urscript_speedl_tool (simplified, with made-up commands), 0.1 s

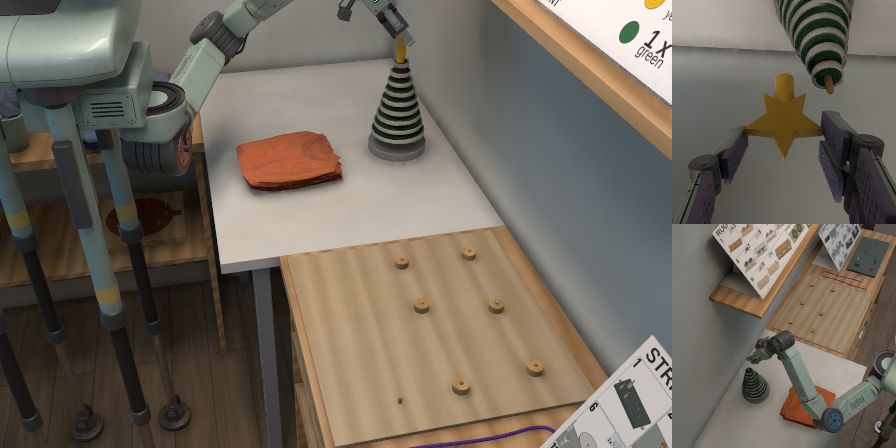R 145 604 1506, 59 79 16, -26 0 97, 59. Base. Camera 1728, 0 60 80, 100 0 0

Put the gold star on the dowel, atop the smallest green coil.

speedl(in_tool([-0.048, 0.117, 0.017, 0.00, 0.00, 0.00]), a=5)
rq_move(154)
set_base([0.000, 0.000, 0.00])
